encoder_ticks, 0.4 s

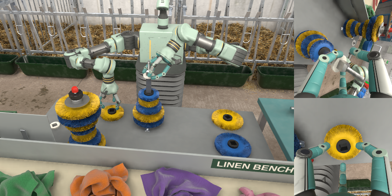R joints 81 53 -76 119 -134 121 -31, 428 -256 69, 0 0 -100, -57 -82 0, 74, tips 0 -45 147, 39 23 147, -39 23 147. L joints 99 28 -68 115 -126 89 39, 501 -26 305, 45 -55 -70, 74 -21 64, 50, tips 0 28 146, 6 -4 147, -54 -32 149. Torso joints 198. Base. Camera 1411 49 807, -82 -9 -57, -11 99 0
2964,2656,1179,3403,526,3423,1690,74,0,-45,147,39,23,147,-39,23,147,3177,2366,1277,3353,616,3062,2497,50,0,28,146,6,-4,147,-54,-32,149,198,0,0,2048

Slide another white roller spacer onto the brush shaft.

2964,2656,1179,3403,526,3423,1690,74,0,-45,147,39,23,147,-39,23,147,3078,2384,1233,3421,517,3012,2550,47,0,28,146,5,-6,146,-51,-30,149,198,0,0,2048
